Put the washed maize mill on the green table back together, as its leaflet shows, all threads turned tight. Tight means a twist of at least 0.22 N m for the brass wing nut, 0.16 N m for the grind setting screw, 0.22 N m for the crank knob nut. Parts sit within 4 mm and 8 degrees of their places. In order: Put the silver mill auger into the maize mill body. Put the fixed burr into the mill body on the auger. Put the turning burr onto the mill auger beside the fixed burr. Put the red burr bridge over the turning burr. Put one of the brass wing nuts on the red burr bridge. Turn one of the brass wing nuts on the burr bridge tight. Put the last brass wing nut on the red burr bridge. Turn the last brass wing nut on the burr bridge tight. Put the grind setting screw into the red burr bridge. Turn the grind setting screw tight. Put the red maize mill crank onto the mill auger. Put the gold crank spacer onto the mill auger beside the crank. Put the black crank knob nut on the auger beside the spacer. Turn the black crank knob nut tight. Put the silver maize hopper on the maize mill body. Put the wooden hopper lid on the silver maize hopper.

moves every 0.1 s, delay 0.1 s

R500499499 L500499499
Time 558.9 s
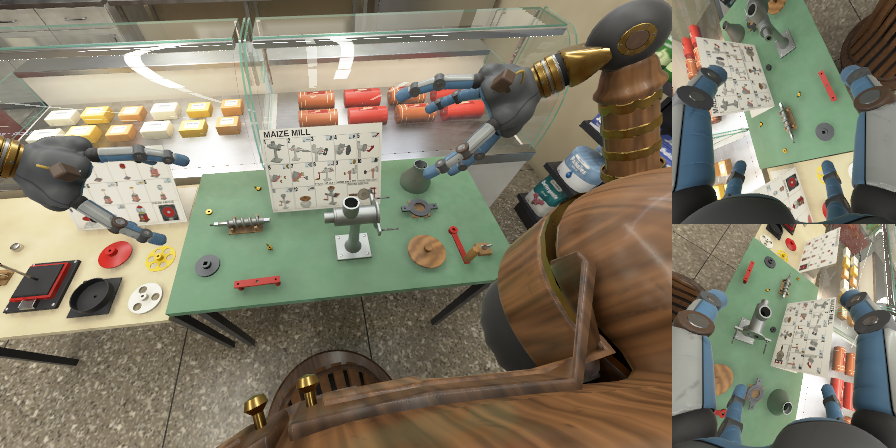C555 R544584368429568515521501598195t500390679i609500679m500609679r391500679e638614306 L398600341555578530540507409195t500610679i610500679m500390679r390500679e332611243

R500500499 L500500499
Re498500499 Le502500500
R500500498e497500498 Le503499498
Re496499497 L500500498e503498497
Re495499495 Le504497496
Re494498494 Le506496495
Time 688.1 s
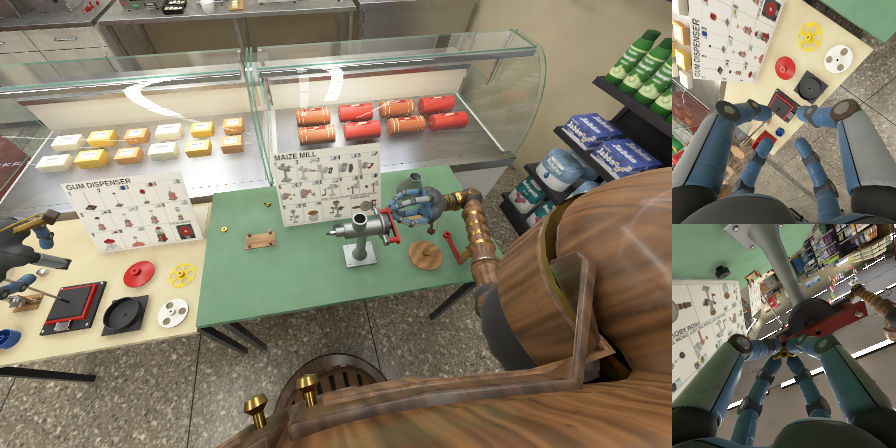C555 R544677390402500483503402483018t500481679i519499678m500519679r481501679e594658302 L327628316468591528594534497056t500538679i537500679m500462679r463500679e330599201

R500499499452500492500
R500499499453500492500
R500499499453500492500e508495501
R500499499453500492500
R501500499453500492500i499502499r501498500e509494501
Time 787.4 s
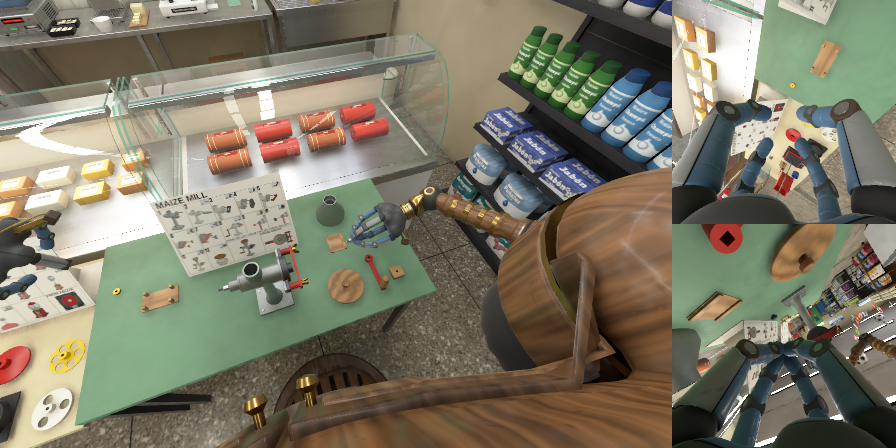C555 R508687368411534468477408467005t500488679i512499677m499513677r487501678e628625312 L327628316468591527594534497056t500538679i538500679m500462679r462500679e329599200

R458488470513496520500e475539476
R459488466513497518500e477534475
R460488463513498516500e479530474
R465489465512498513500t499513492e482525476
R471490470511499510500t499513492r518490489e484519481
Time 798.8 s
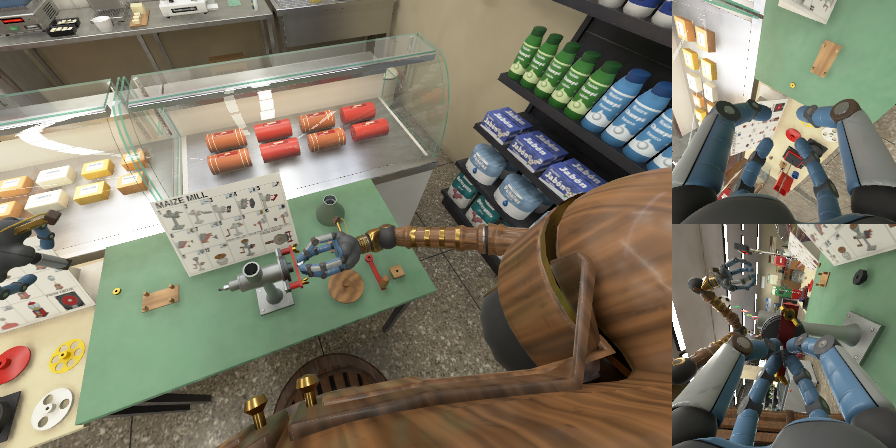C555 R469677339406500466523575438018t500481679i519500679m499519679r481501679e618625326 L327628316468591527594534497056t500538679i538500679m500462679r462500679e330599201

R501500500457500485500m500499499e499501500
R501500500457500485500m500499499e499501501
R501500499458500485500e499501500
R501500499459500485500e499501500
R501499499472500490500e499500501
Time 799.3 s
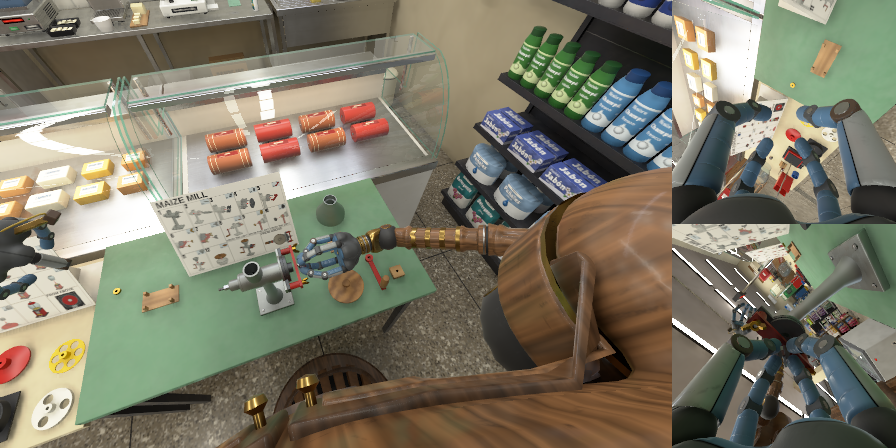C555 R469677339406500466534497406018t500481679i519500679m500519679r481501679e618626326 L327628316468591527594534497056t500538679i538500679m500462679r462500679e330599201

R501499499489500496500
hold
hold
R509500502510500503500e503509487
R515500504521500507500
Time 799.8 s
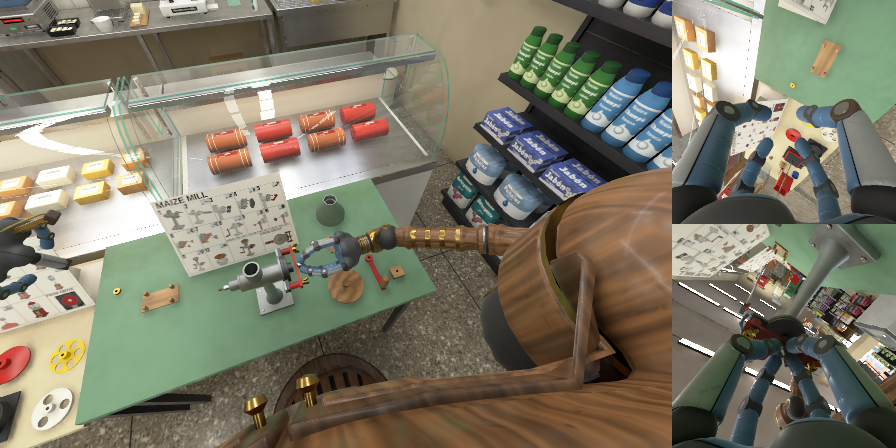C555 R469677339406500466533480408018t500481679i519500679m500519679r481501679e618625326 L327628316468591527594534497056t500538679i538500679m500462679r462500679e330599201

R513499503533500512500
R508499502544499516500
R504499501549499518500t500499500m501500500
R501500500550500518500e491526471
R500500499549500518500
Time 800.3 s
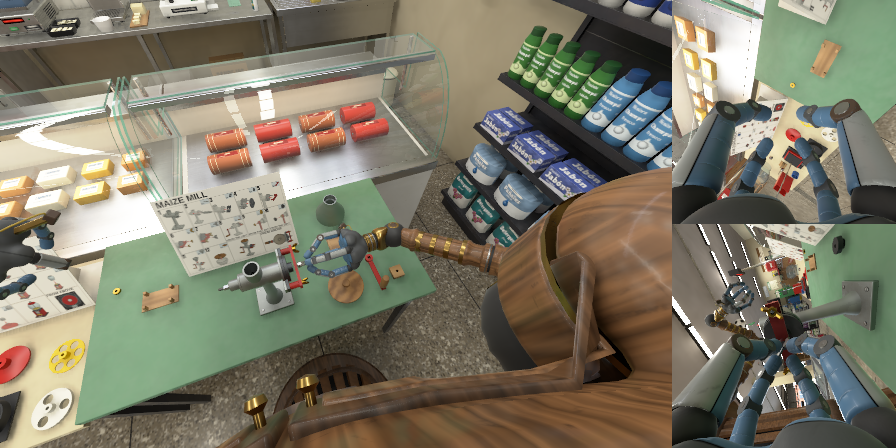C555 R474677341406500466528557423017t500482678i519500679m500518679r481501679e619636311 L327628316468591527594534497056t500538679i538500679m500462679r462500679e329599201

R501499499549500518500
R501499499549500518500
R500499499549500517500
R500499499550500517500e483519479
R501500499550499518500
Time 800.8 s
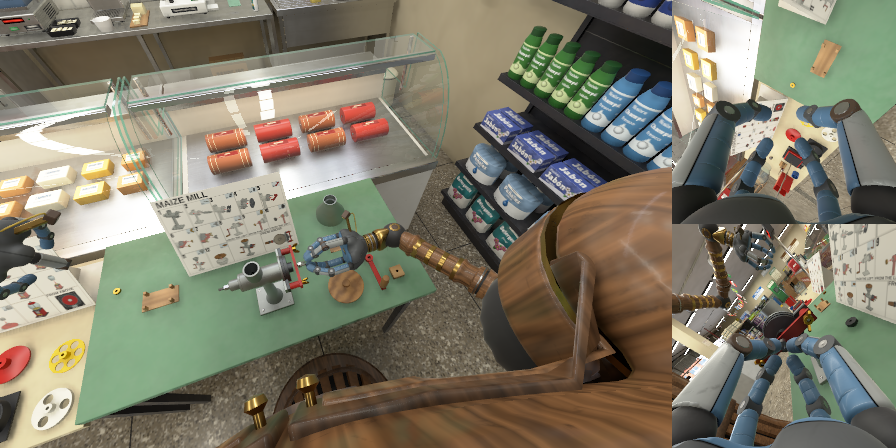C555 R474677341406500467498600505018t500481678i519500679m501518679r481500679e612650294 L327628316468591527594534497056t500538679i538500679m500462679r462500679e330599201

R501500499549499518500
R501499499549500517500
R501499499548500517500
R501500499547499517500
R500500499546499516500
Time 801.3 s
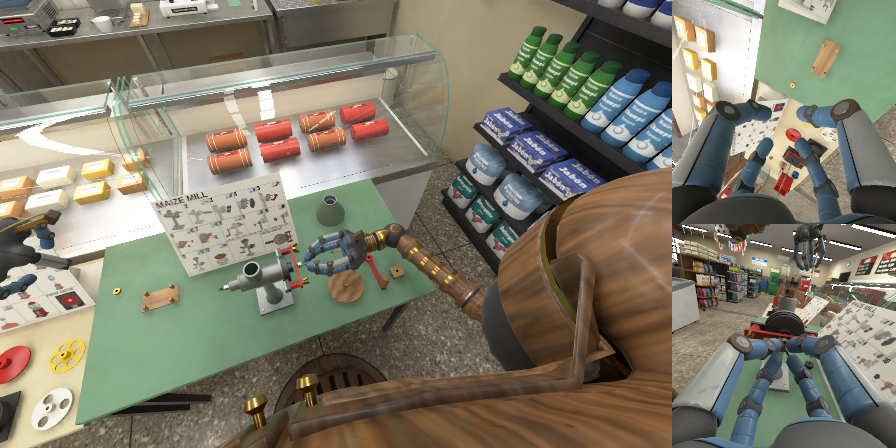C555 R474677341406500467471548582018t500481678i519500679m501518679r481500679e602659282 L327628316468591527594534497056t500538679i538500679m500462679r462500679e330599201

R500499500544500515500e487507493
R501499500543500515500e494503498
R502499499543499515500e498501502
R502500499543499515500e500500502
R501500499543500516500e500500502
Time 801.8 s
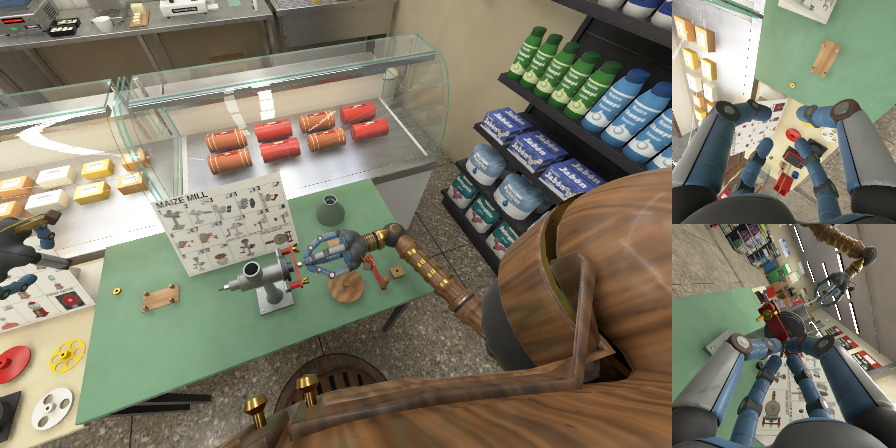C555 R474677341406500466469461587018t500481678i519500679m501518679r481500679e597663278 L327628316468591527594534497056t500538679i538500679m500462679r462500679e330599201

R501499499543500516500e499500501
R500499499543500515500e499501501
R499499499543500515500e499501501
R493500497538500514500e496502501
R486500494531500511500e492503500
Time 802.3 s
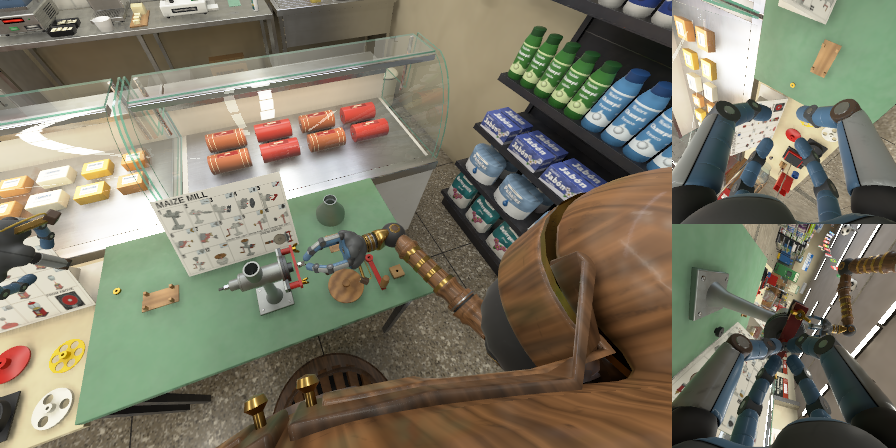C555 R473677341406500466490404528018t500481678i519500679m501518679r481500679e597663279 L327628316468591527594534497056t500538679i538500679m500462679r462500679e330599201

R488500494505500502500e498500504
R496499497474500490500e509495510
R501499499457500484500e515491513
R502500500453500483500r500498500
R502500500452501483500m499500500
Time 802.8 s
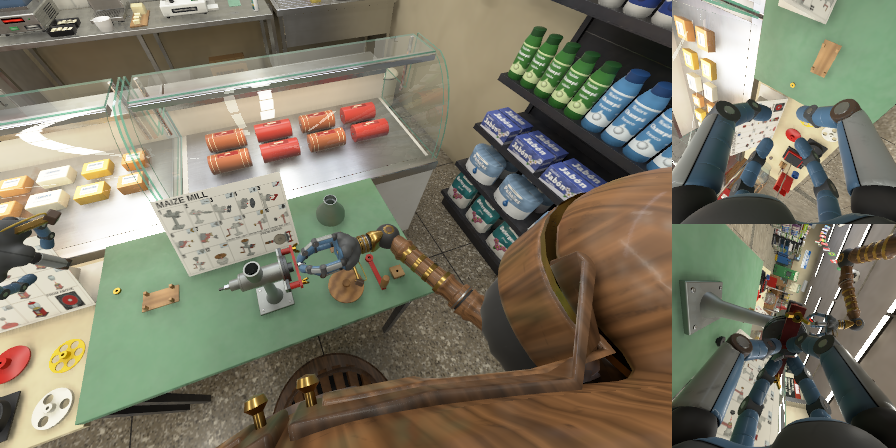C555 R469677339406500466481417553018t500481678i519499679m501519679r481502679e599661282 L327628316468591527594534497056t500538679i538500679m500462679r462500679e330599201

R502499500452501483500i499502499
R502499499452500483500i499502499r501498499e517485520
R502500499452500483500i499503499
R502500500451501483500e516482523
R502499500451501483500i498502500
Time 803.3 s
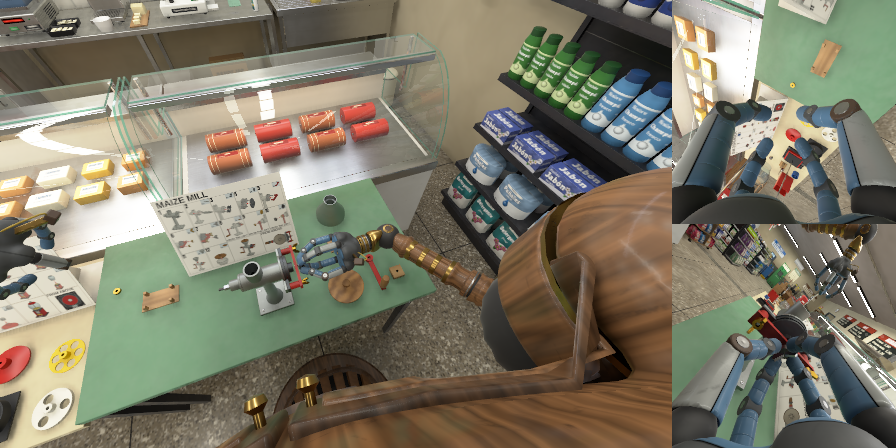C555 R469677339406500466466501594018t500481678i520499679m500519679r481500679e608654292 L327628316468591527594534497056t500538679i538500679m500462679r462500679e330599201

R502500499451501483500r501498499e514480527
R501500499450500483500r502498499
R501500500450500483500i498503499
R501500500451501482500e509476530
R501499499451500482500
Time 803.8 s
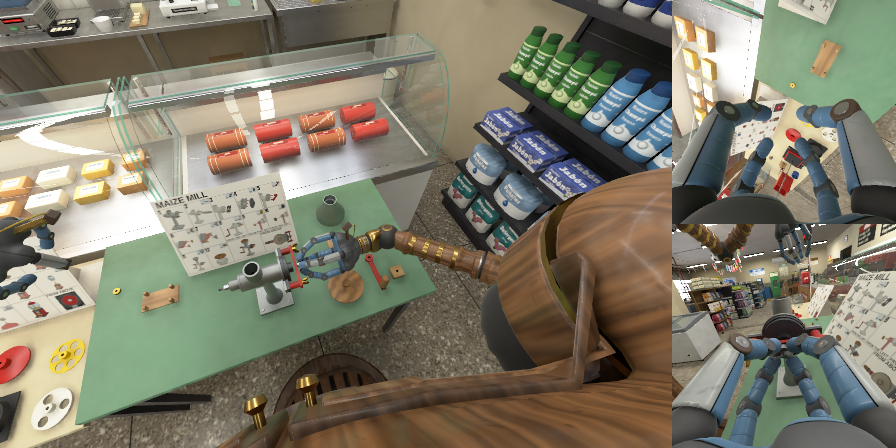C555 R469677339406500466482586548018t500481678i519500679m500519679r481499679e615642307 L327628316468591527594534497056t500538679i538500679m500462679r462500679e330599201

R501499499451500483500r502500499e505474531
R501500499452501483500r501500500
R502500499455500484500
R501499499457500485500e499483521
R501499499457500485500i499501499e499491511
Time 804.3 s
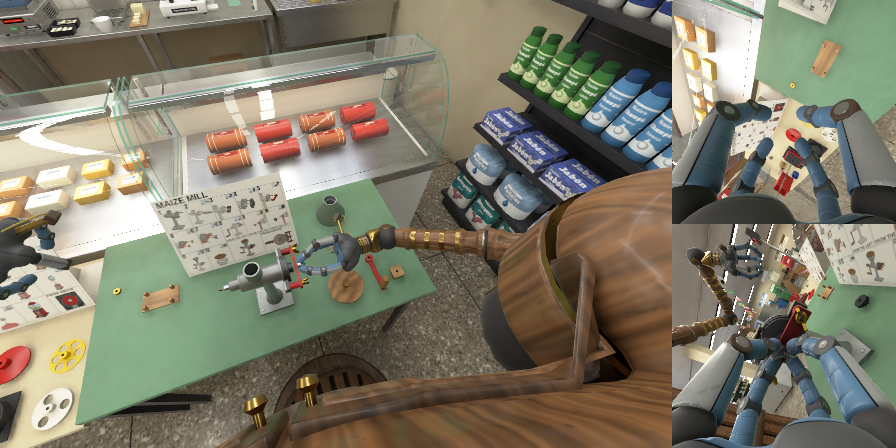C555 R469677339406500466514591460018t500481678i518501679m500519679r481500679e618628323 L327628316468591527594534497056t500538679i538500679m500462679r462500679e330599201

R501499499458500484500e500498503
R501499499458500484500r502500499e500501500
R501499499457500485500e499501500
R501500499457501485500e498501501
R501500500457500485500i498500500e499500501
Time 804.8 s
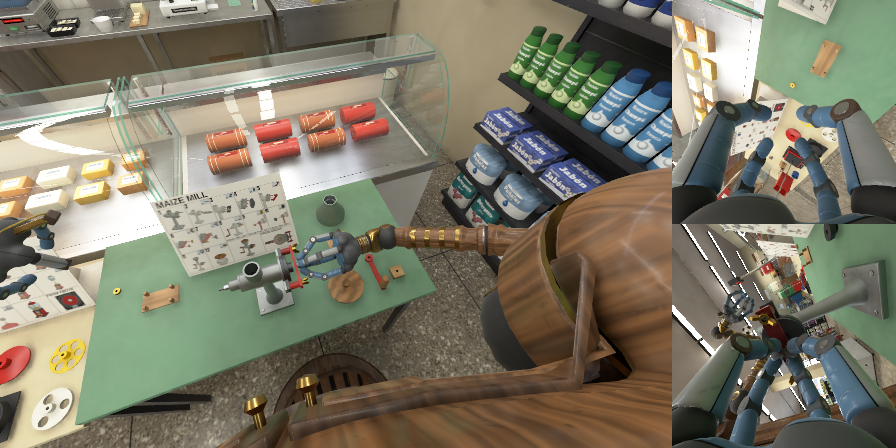C555 R469677339406500466533525409018t500481678i519501679m500519679r481501679e618626326 L327628316468591527594534497056t500538679i538500679m500462679r462500679e330599201

R501499500463500487500e499501501
R501499499479500492500r502498500
hold
hold
Rr501498499
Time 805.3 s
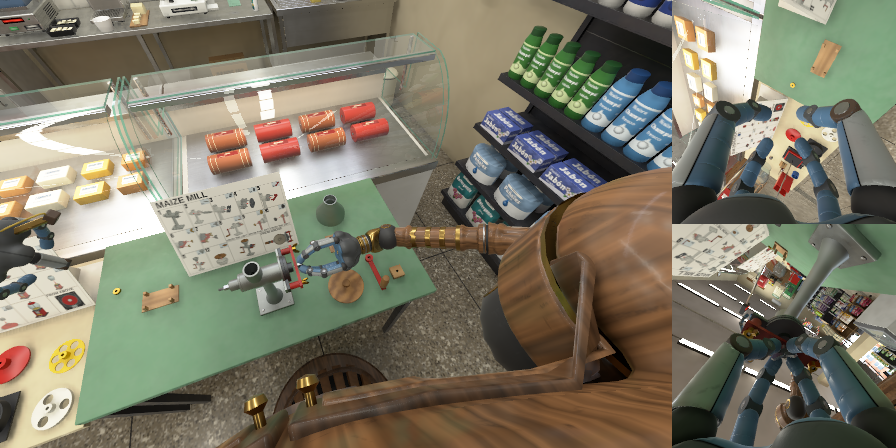C555 R469677339406500466533478408018t500481678i519500679m500519679r482501679e618625327 L327628316468591527594534497056t500538679i538500679m500462679r462500679e330599201

R503500500503500501500i499501499e500506493
R509500503511500504500e503510484
R514500504522500508500r501498499
R513499503536500513500
R507499501546500517500i501499500
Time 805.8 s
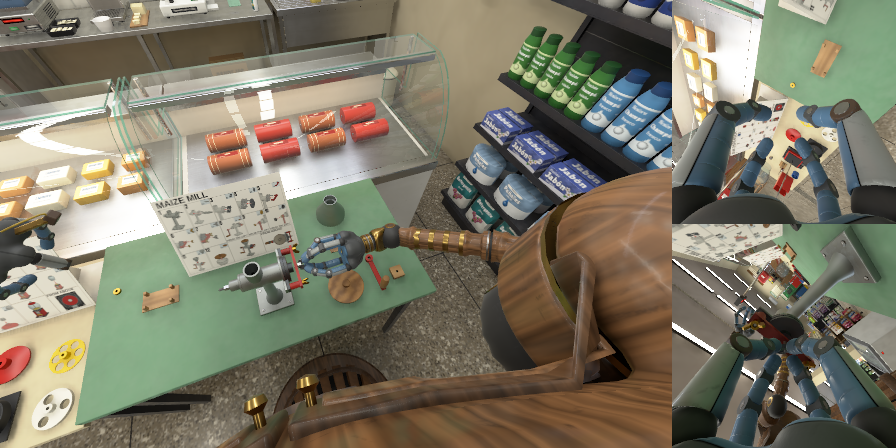C555 R473677340406500466534505406018t500481678i518501678m500519679r482499678e620629321 L327628316468591527594534497056t500538679i538500679m500462679r462500679e330599201

R503499501549500518500r499501500
R501500500549500517500
R500500499549500517500e489524475
R500499499549499518500
R501499499549499518500
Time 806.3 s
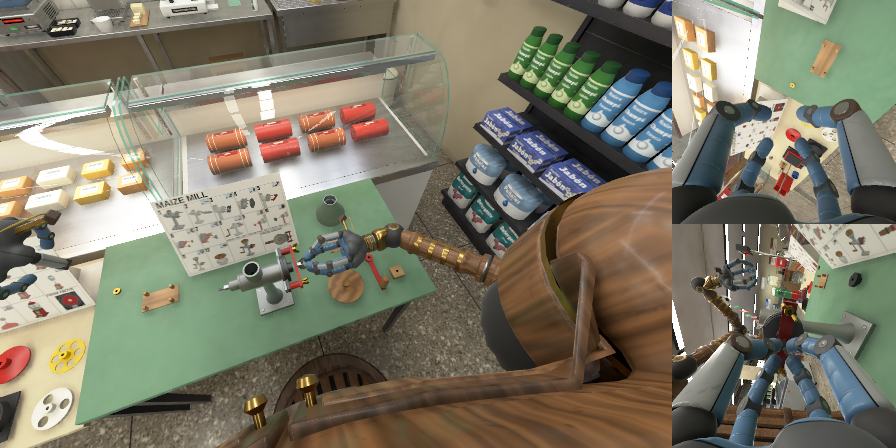C555 R474677341406500466516587454018t500481678i519500678m500519679r482500678e617642303 L327628316468591527594534497056t500538679i538500679m500462679r462500679e330599201

R501500499549500518500
R500500499550500518500
R500499499549500517500
R501499500548500517500e483514484
R501499500547500517500
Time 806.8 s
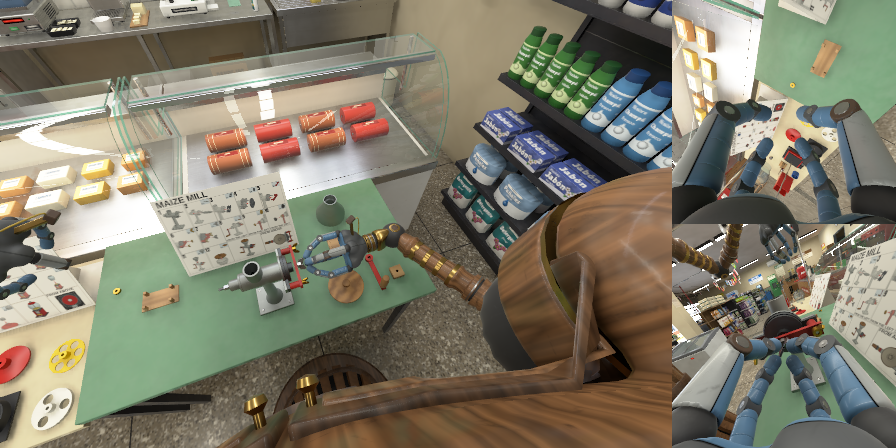C555 R474677341406500467484588545018t500481678i519500678m500519679r481500678e608655288 L327628316468591527594534497056t500538679i538500679m500462679r462500679e330599201

R501500499547499517500
R501500499547499516500
R501499499545500516500
R501499499544500516500
R501499499543500515500e493504498
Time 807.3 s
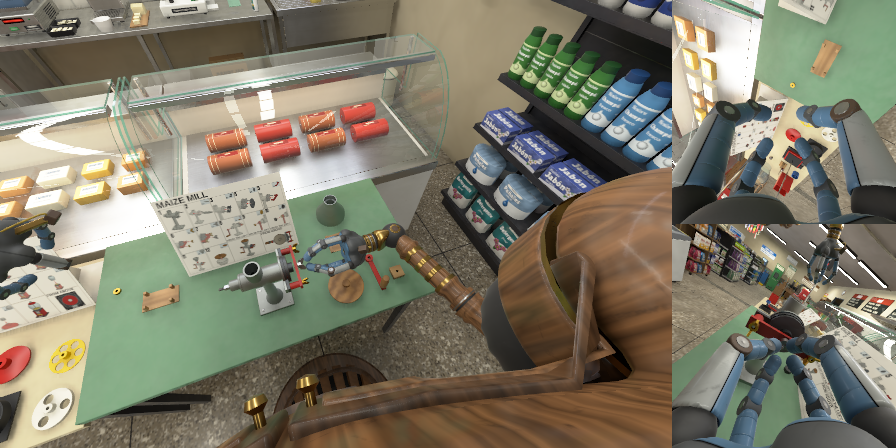C555 R474677341406500467467512594018t500481678i519500678m500519679r481500678e598662279 L327628316468591527594534497056t500538679i538500679m500462679r462500679e330599201

R501499499543499515500e500500503
R501500500543499515500e500500503
R501500500543500515500e500500502
R501499499543500515500e500500501
R500499498543500516500e499500501
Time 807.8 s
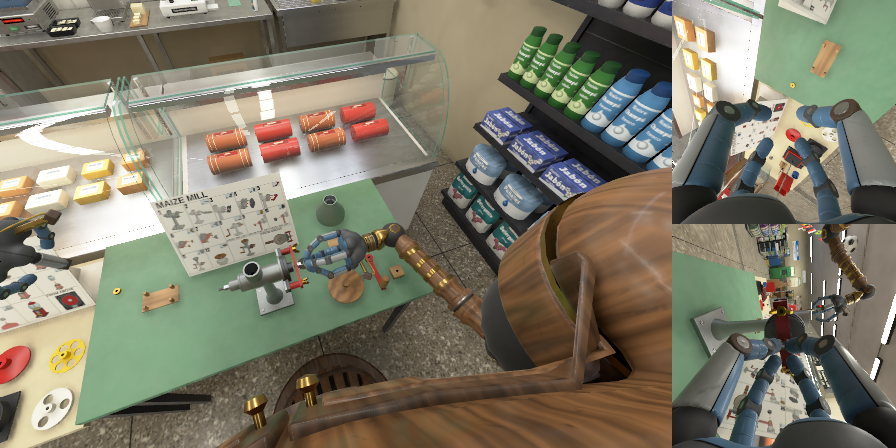C555 R474677341406500466475431568018t500481678i519500678m500519679r481500678e597663279 L327628316468591527594534497056t500538679i538500679m500462679r462500679e330599201

R499499498543500516500e498501501
R493500496538500513500m501500500e496502501
R486500494529500510500e493503501
R488499495502500501500e499500505
R496499497471500490500
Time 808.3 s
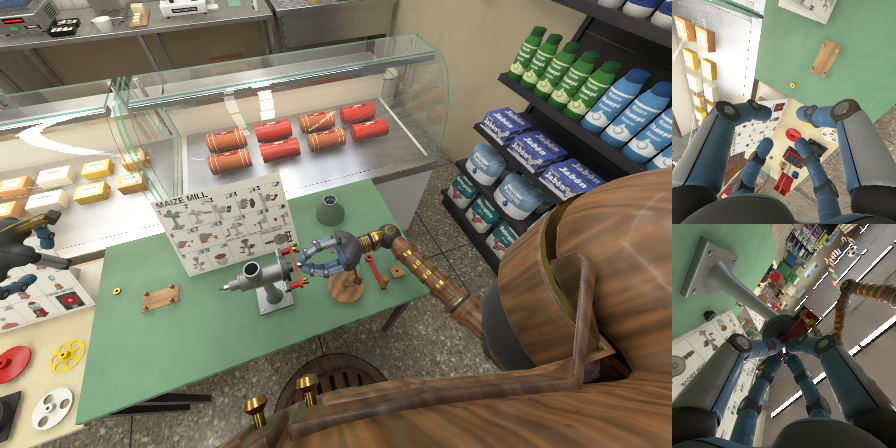C555 R469677339406500466496401511018t500481678i519500678m500519679r481500678e595664279 L327628316468591527594534497056t500538679i538500679m500462679r462500679e330599201

R502500500456500484500
R503500500453500483500
R502500499452501483500t500501501m498499500
R501499499452501483500
R501499500452500483500t500501500
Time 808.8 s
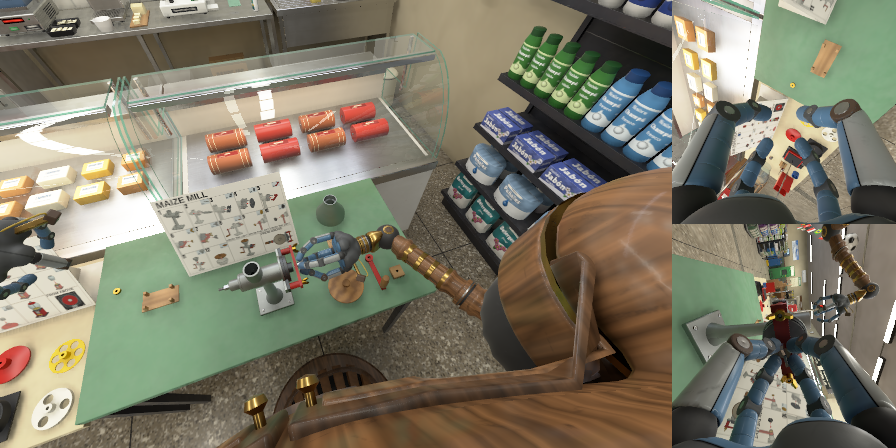C555 R469677339406500466471447580019t500481679i519500679m501520679r481500678e602659286 L327628316468591527594534497056t500538679i538500679m500462679r462500679e330599201

R501500500452500483500m498498499e516483523
R501500500451501483500m498498499
R502500499451501483500
R502500499451500483500t500502499m498499499e515479528
R501499499450500483500
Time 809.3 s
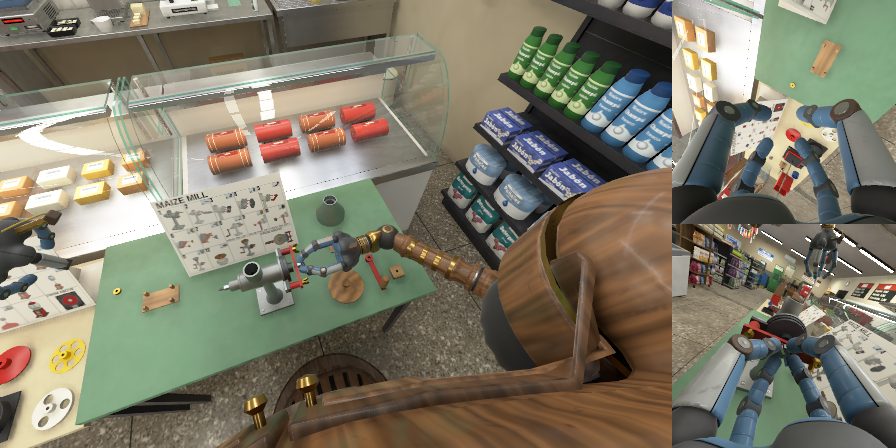C555 R468677339406500466469542585018t500481679i519500679m501519679r481500678e611649297 L327628316468591527594534497056t500538679i538500679m500462679r462500679e330599201

R501499500450500482500
R502500500451500482500e510476530
R502500499451501483500m498499500r500500501
R501499499451501483500e505475530
R501499500452500483500
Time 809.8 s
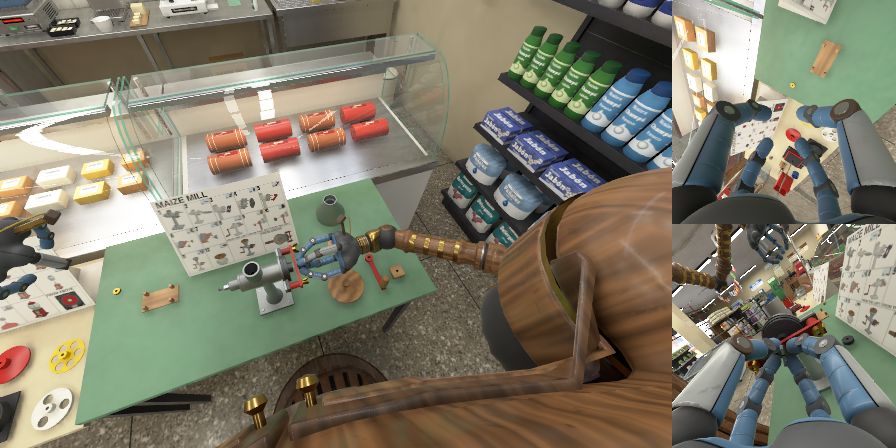C555 R468677339406500466496599510018t500481679i519500679m499519679r481500679e617636314 L327628316468591527594534497056t500538679i538500679m500462679r462500679e330599201

R501500500455500484500m499499500
R501500499457500485500e499484520
R501499499458500485500m500499499r500501499e499492510
R501499500458500484500t500501499m500499499e500498502
R501499499457500484500e500500500
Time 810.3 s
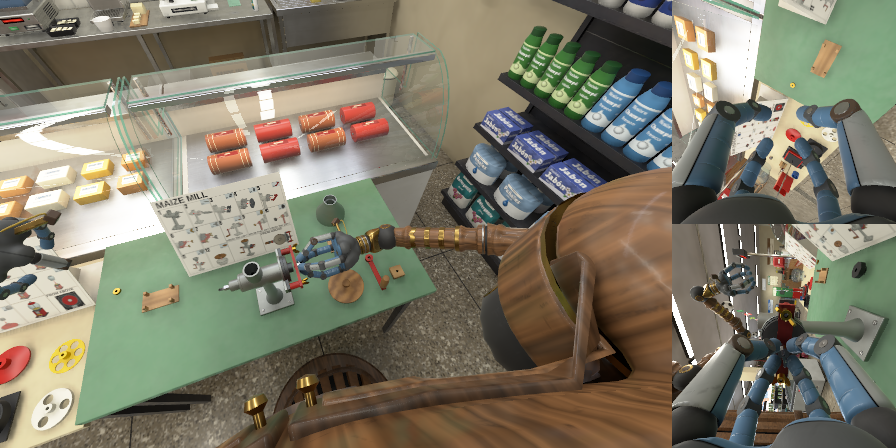C555 R468677339406500466525569432018t500481679i519500679m499519679r481500679e618626326 L327628316468591527594534497056t500538679i538500679m500462679r462500679e330599201

R501500499457501485500t500501499m500499499e499501500
R501500499457501485500e499501500
R501500500457500485500e499501500
R501500500464500487500m500498500e499501501
R501499499481500493500
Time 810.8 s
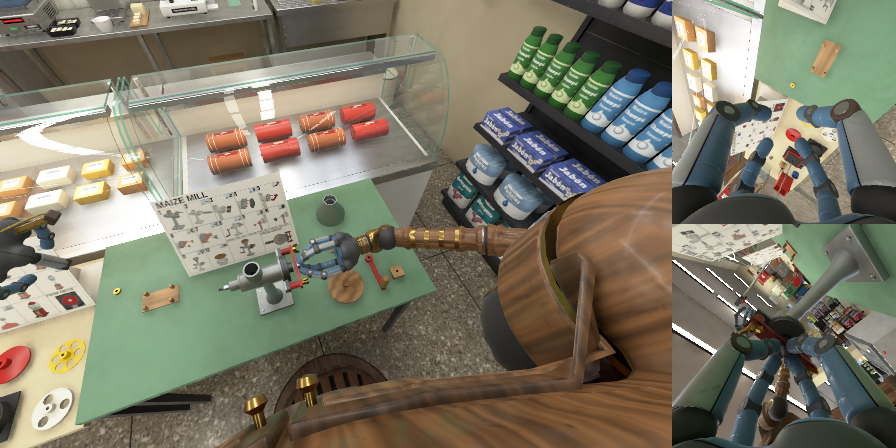C555 R468677339406500466533489406018t500482678i519500679m500519679r481500678e618626326 L327628316468591527594534497056t500538679i538500679m500462679r462500679e330599201

R502499499
hold
Rt500501500
R503499500504500501500e500505494
R510500503512500504500e504509485
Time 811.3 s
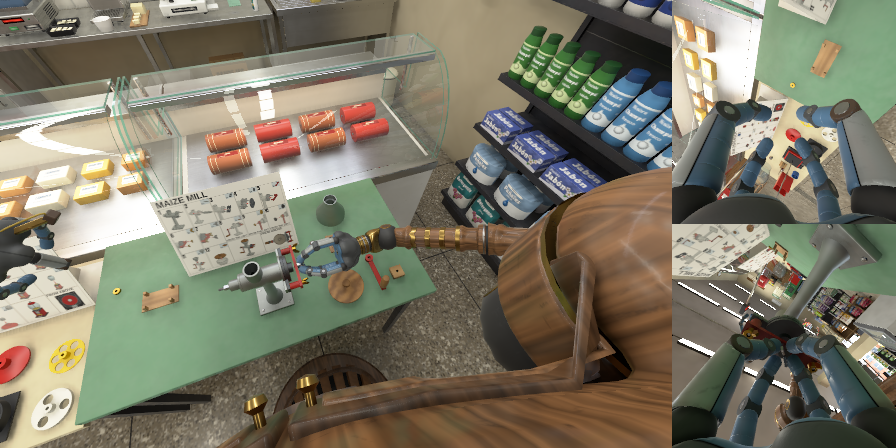C555 R469677339406500466533480408017t500481679i519500679m500519679r481500678e618626326 L327628316468591527594534497056t500538679i538500679m500462679r462500679e330599201

R515500504523500509500
R512499503537499514500t500499500m500500499
R506499501546499516500m500501500
R503499500549500517500
R501500499549500518500e491526470
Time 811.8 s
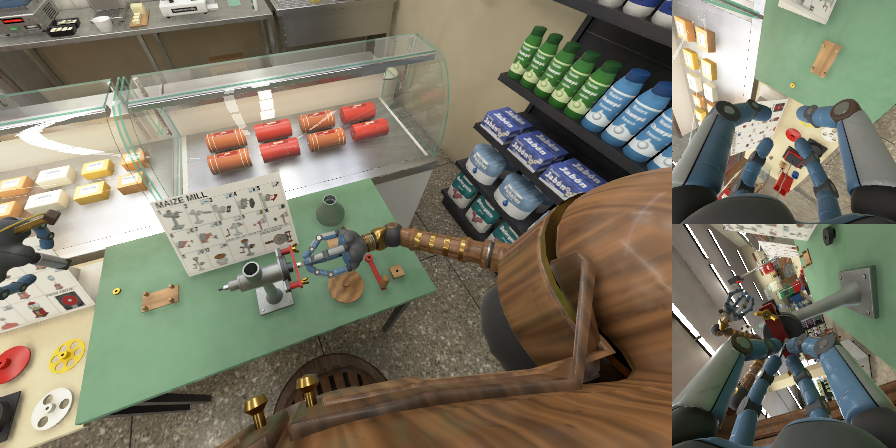C555 R473677341406500466531545416017t500481679i519500679m500518678r481500678e620634314 L327628316468591527594534497056t500538679i538500679m500462679r462500679e329599201

R500500499549500518500
R500500500550500518500
R501499499550500518500
R501499499549499518500e484520477
R501499499549499517500
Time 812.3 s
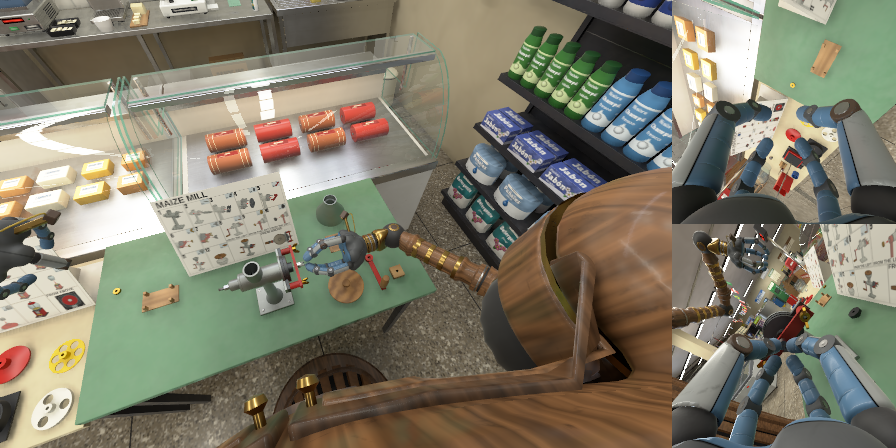C555 R473677341406500467502600493017t500481679i519500679m500518679r481500678e613648296 L327628316468591527594534497056t500538679i538500679m500462679r462500679e330599201

R500500499549500517500
R500499500548500517500
R501499500547499517500
R501500499547499517500
R501500499547500517500
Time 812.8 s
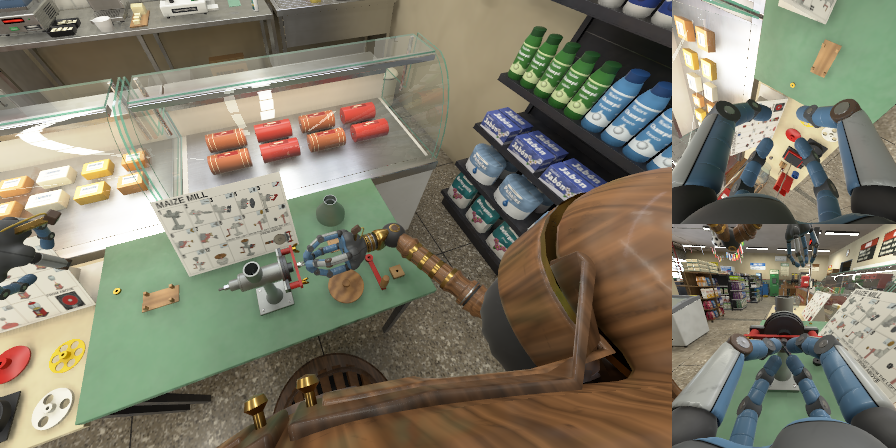C555 R473677341406500466473561574017t500481679i519500679m500518679r481500678e604658284 L327628316468591527594534497056t500538679i538500679m500462679r462500679e330599201

R501499499545500516500
R501499499543499515500e489507494
R501499499543499515500e495503500
R501500499543500515500e499500501
R501500500543500515500e499500501
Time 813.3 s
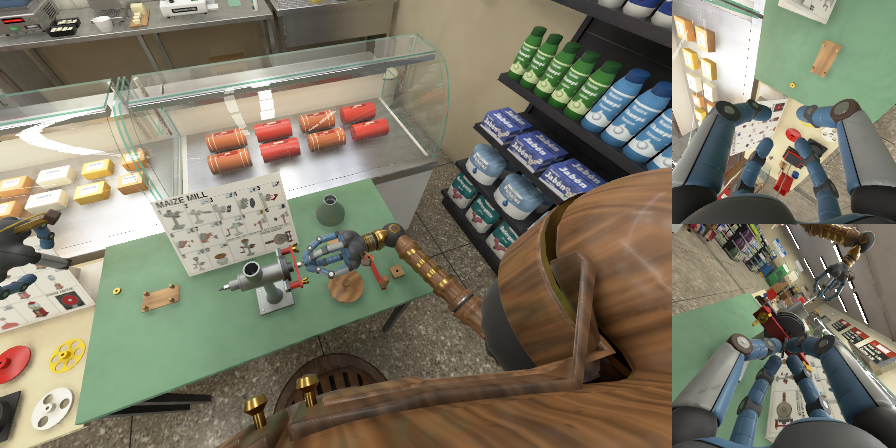C555 R473677341406500466467475591017t500481679i519500679m500518679r481500678e597663278 L327628316468591527594534497056t500538679i538500679m500462679r462500679e330599201

R502500500543500515500e499500502
R501499499543500515500e500500502
R499499498543500515500e499500501
R498500498543500515500e498501501
R492500496537500514500i499500500e495503501
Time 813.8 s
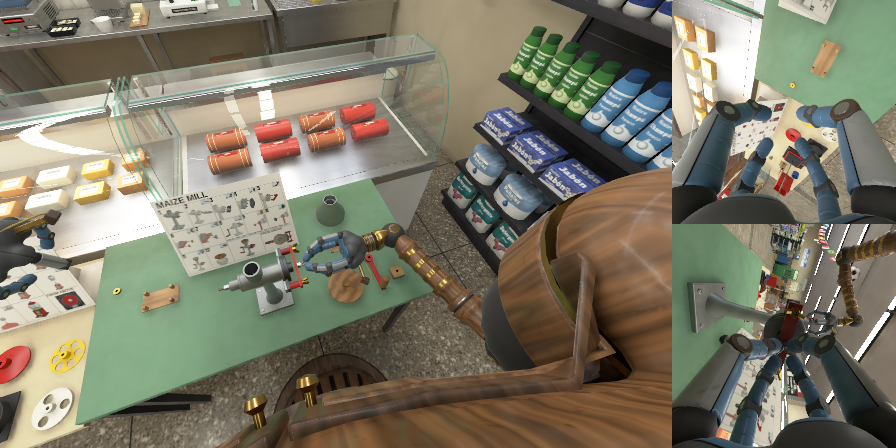C555 R473677341406500466486409539017t500481679i519500679m500518679r481500678e596663278 L327628316468591527594534497056t500538679i538500679m500462679r462500679e330599201

R486499494527500510500e493504501
R489499495500500500500e500499505
R497499498470500489500e509493510
R502500500455500484500
R503500500452500483500i500501500r501499500
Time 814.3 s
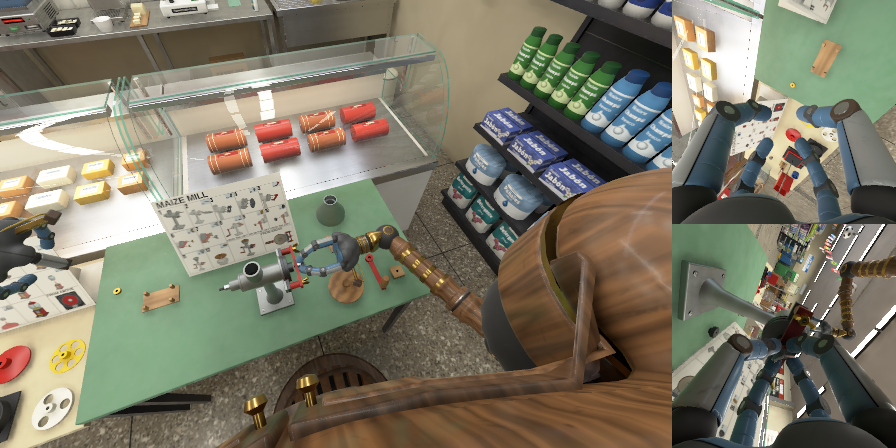C555 R468677339406500466486409539018t500481679i519499679m500519679r480501679e597663281 L327628317468591527594534497056t500538679i538500679m500462679r462500679e330599201

R502500499452500483500
R501499499452500483500r501498500
R501499500452501483500i499502499e518485521
R502500500452501483500r502498500
R502500499452500483500
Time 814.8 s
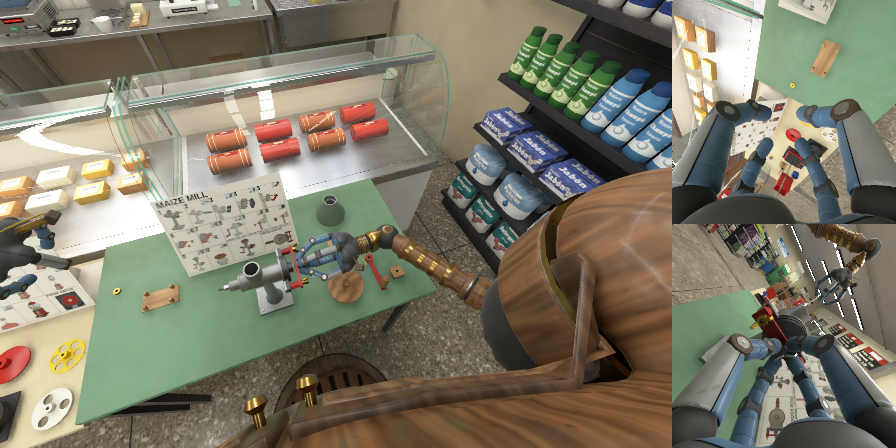C555 R468677339406500466466485593018t500481679i520499679m500519679r481500679e606655290 L327628316468591527594534497056t500538679i538500679m500462679r462500679e330599201

R501499499452500483500i498503499
R501499500452500483500e514480526
R502500500453501483500i498503500r501498499
R502500500453501483500e511477528
R501500499452501484500
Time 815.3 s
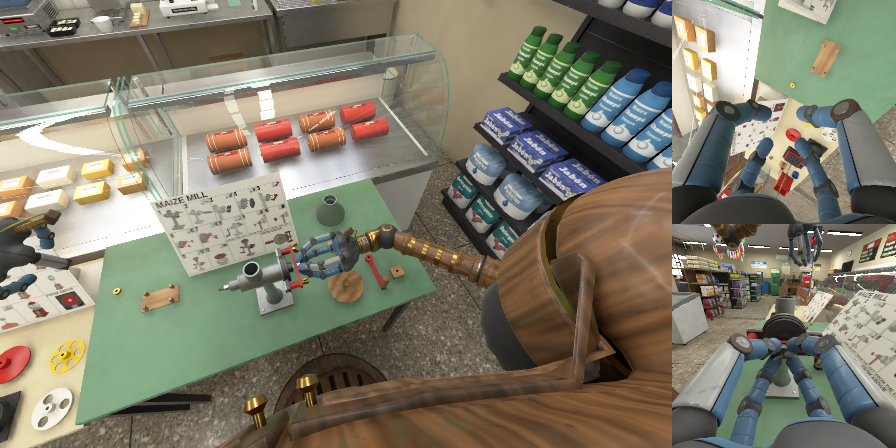C555 R468677339406501466478574563018t500481679i519500679m500519679r481499679e614644304 L327628316468591527594534497056t500538679i538500679m500462679r462500679e330599201

R501500499452500483500r501499499e507477530
R501500499454500483500
R501499500469500489500e502484520
R502499499488501496500
Ri499502499r502500499
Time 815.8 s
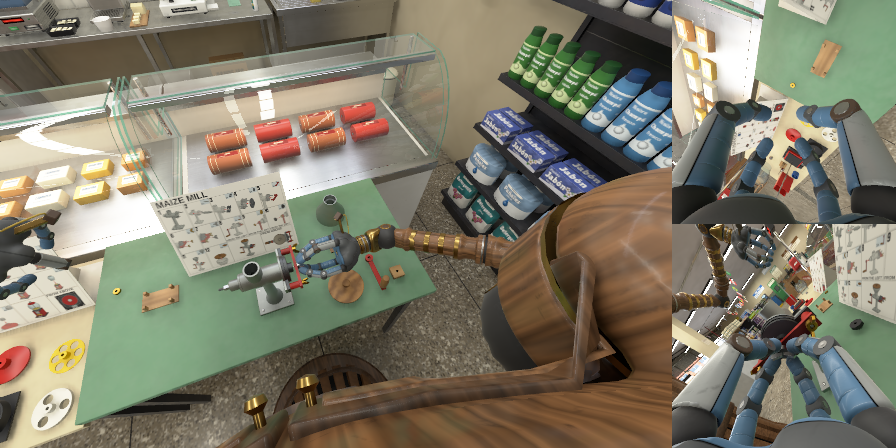C555 R468677339406500466502600495018t500481679i518500679m500519679r481499679e618633318 L327628316468591527594534497056t500538679i538500679m500462679r462500679e330599201

hold
R501500500501500501500
R507500502508500503500e499509489
R514499504517500506500r501500500e500518472
R514499503527500510500i499501499e496527462
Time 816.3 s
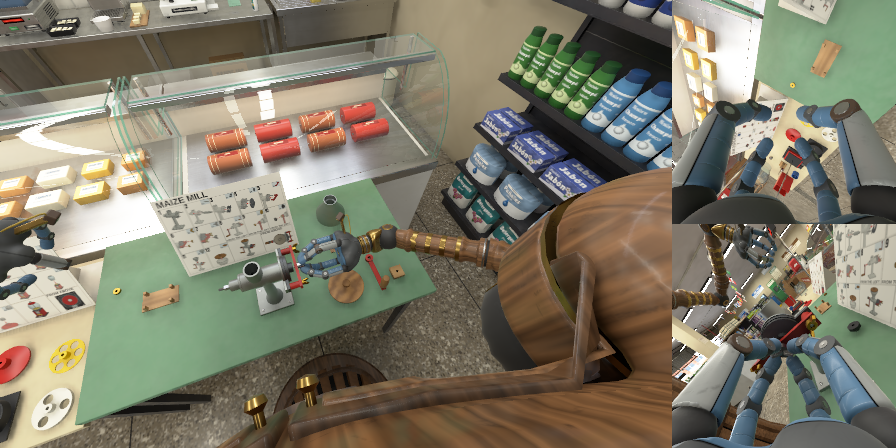C555 R470677340406500466499600503018t500481679i519501679m500519679r482500678e618634316 L327628316468591527594534497056t500538679i538500679m500462679r462500679e330599201

R509499501536499513500i500499500r499500500e491526467
R504500500540499514500r499500500e488522475
R501500501540500514500i501498501e489517482
R500500500539500514500e490514486
R500499499540500514500
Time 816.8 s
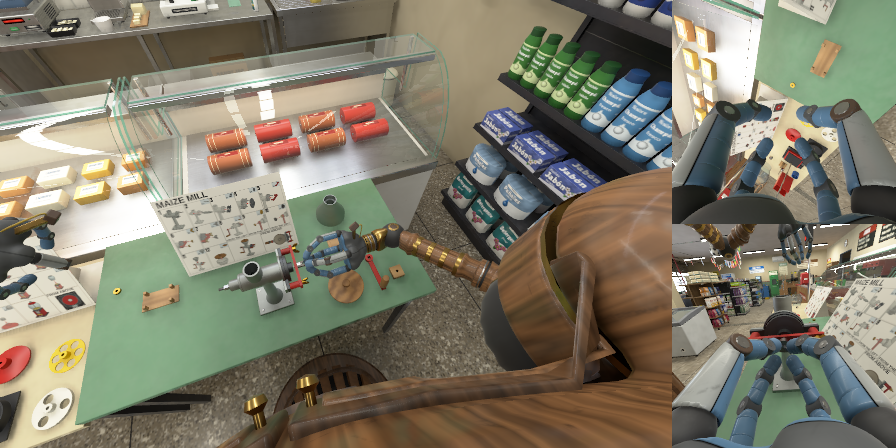C555 R473677341406500466477571566018t500481679i518500679m500519679r481500678e615646299 L327628316468591527594534497056t500538679i538500679m500462679r462500679e330599201

R500499498541499515500
R499499498541499515500e484516484
R493499497536500513500e491507497
R486499495530500510500e493504503
R488500495505500501500e498499509
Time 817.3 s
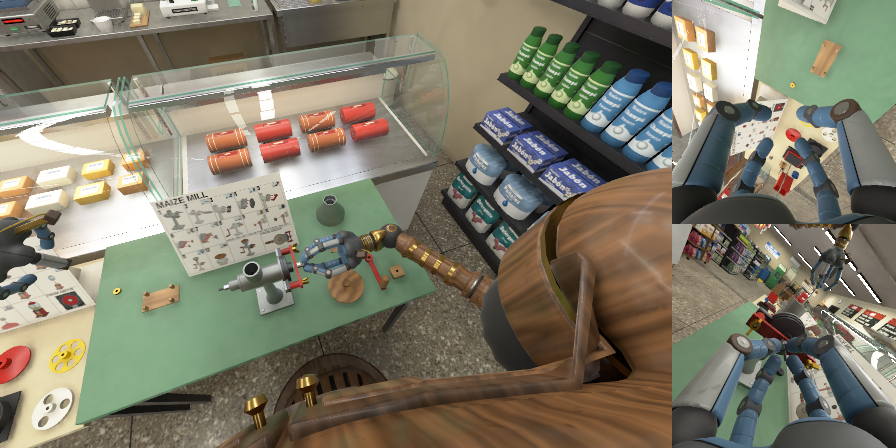C555 R471677340406500466466501594018t500481679i519500679m500519679r481500678e608654291 L327628316468591527594534497056t500538679i538500679m500462679r462500679e330599201

R496500497472500490500i498500500m500499500e508490517
R501500499455500484500t500501499i497500498m500497499r502500499e514482524
R502499499451500483500t500512493i481500489m499482489r517500490
R502499499451500483500t500522487i469500479m499469479r530500480e513479528
R502500499451501483500t500525484i464500473m499465474r534500475
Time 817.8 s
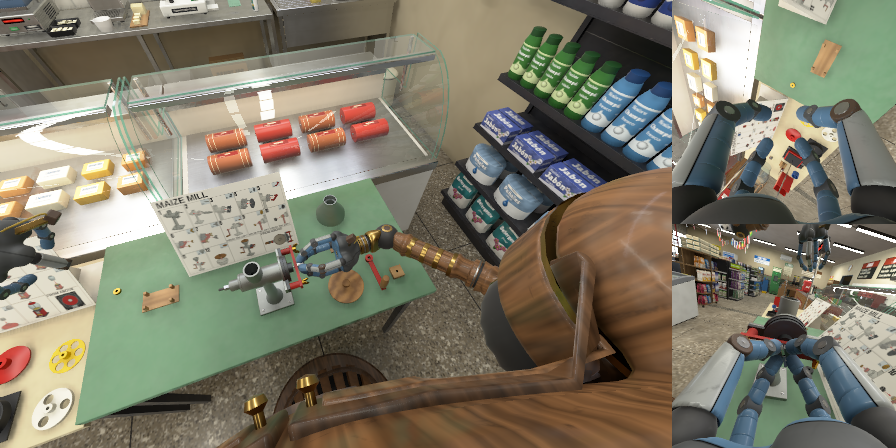C555 R468677339406500466473561574012t500484677i516500678m501515677r485499676e612647300 L327628316468591527594534497056t500538679i538500679m500462679r462500679e330599201

R501500499451501483500t500521486i469499477m499473480r526501481e510476529
R499499499451500483500i470500477m500472479r528501479
R498499499451499483500t500520486i469500476m500471478r529501478
R497499498452500483500e501476533
R497499498467500488500
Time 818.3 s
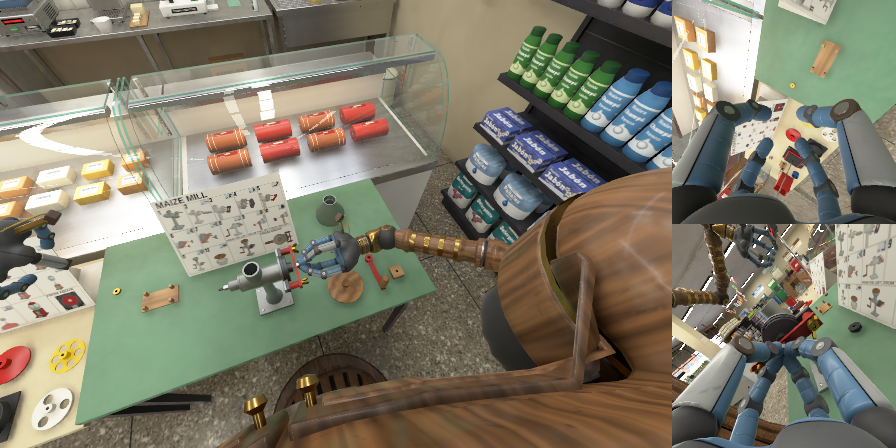C555 R468677339406500466503600491004t500487676i512500676m500511675r489499675e617634316 L327628316468591527594534497056t500538679i538500679m500462679r462500679e329599201

R496499499487500495500
hold
R496499499500500501500
hold
hold
